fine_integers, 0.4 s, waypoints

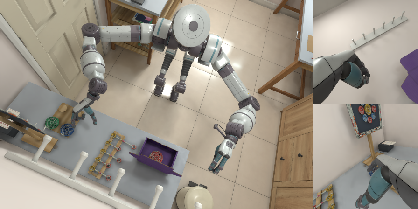R 916 -438 106, 62 34 -71, 46 -89 -1, 71, tips 22 -4 153, 21 120 154, 9 54 92. L 962 318 292, 84 -22 -49, -47 13 -87, 0, tips 20 -50 153, 30 -65 155, 6 -64 154. Base. Camera 1173 -42 1285, -41 -1 -91, -29 95 12
91565,-43791,10617,-26588,-6437,-10944,7089,2154,-402,15288,2142,12037,15431,877,5417,9234,96175,31836,29165,-13911,18056,-10521,0,2033,-5041,15260,3016,-6468,15480,555,-6388,15358,0,0,0

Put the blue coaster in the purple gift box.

92512,-57659,7069,-26144,-7048,-11261,7056,2167,-326,15295,2149,12002,15435,878,5396,9210,96246,31860,29117,-13924,18056,-10508,0,2117,-5146,15175,2991,-6240,15371,564,-6321,15365,12,1,0
